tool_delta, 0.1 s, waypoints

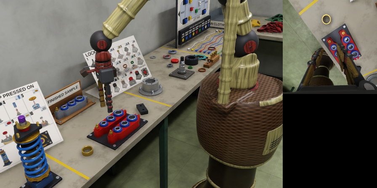R -170 594 1005, -2 100 0, -41 -1 91, 46. Base. Camera 799, -2 48 88, 100 5 0

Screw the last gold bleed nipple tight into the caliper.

R501500488501499499515 B500501500
